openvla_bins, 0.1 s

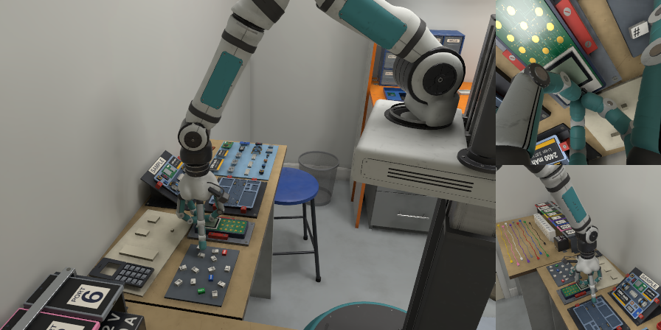R -122 146 1020, 1 88 48, -98 -8 16, 4, tips 0 -9 132, 103 -33 138, 7 9 132, -7 8 133, -98 -32 140. Base. Camera 637, 0 -88 -47

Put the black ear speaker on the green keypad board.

128 128 128 128 128 128 10 128 128 128 128 128 128 128 128 128 127 128 128 128 128 128 128 128 128
